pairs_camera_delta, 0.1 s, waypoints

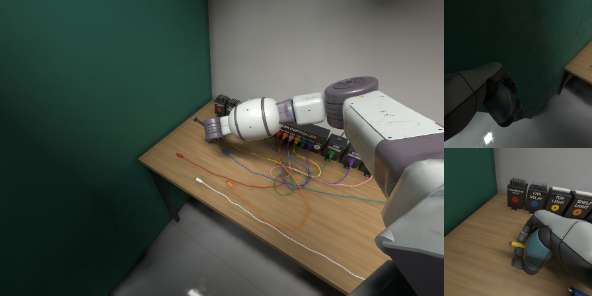R -60 -62 952, -36 44 82, 56 -60 57, 6, tips 24 40 133, 26 77 136, 9 54 93. L -568 64 233, 21 70 68, 61 45 -65, 6, tips 24 -40 133, 26 -77 135, 9 -54 93. Base. Head -27 47. Camera 654, 0 -68 -73

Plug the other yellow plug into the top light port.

R: position x=+0 y=+1 z=+1 grip=-2 thumb thumb_x=+0 thumb_y=+3 thumb_z=+0 index index_x=+1 index_y=-4 index_z=-1 middle middle_x=+0 middle_y=+0 middle_z=+0 | L: position x=+1 y=+0 z=+0 grip=+1 thumb thumb_x=+0 thumb_y=+0 thumb_z=+0 index index_x=-1 index_y=-1 index_z=+0 middle middle_x=+0 middle_y=+0 middle_z=+0 | base forward=+0 left=+0 turn_left=+0.0 | head pan=+0.6 tilt=-0.2
